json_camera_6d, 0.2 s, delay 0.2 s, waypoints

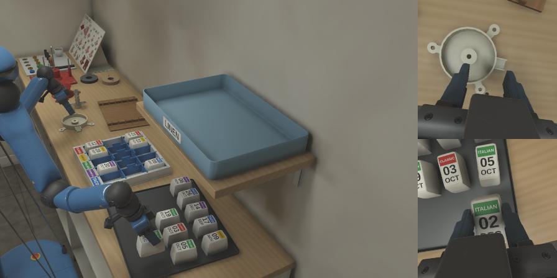R -183 314 1353, 35 68 64, 40 51 -76, 46. L -693 -148 2070, 28 68 67, 51 49 -71, 55. Base. Camera 1141, 6 -84 -54
{"right": {"position": [-0.183, 0.314, 1.353], "rotation": [0.847, -0.523, 0.094, 0.399, 0.510, -0.762], "gripper": 0.046}, "left": {"position": [-0.693, -0.148, 2.070], "rotation": [0.815, -0.540, 0.208, 0.505, 0.489, -0.711], "gripper": 0.055}, "base": [0.000, 0.000, 0.000]}

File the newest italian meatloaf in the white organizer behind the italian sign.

{"right": {"position": [-0.199, 0.257, 1.430], "rotation": [0.848, -0.522, 0.094, 0.399, 0.512, -0.761], "gripper": 0.044}, "left": {"position": [-0.693, -0.148, 2.071], "rotation": [0.815, -0.540, 0.208, 0.505, 0.489, -0.711], "gripper": 0.055}, "base": [-0.001, 0.000, 0.000]}
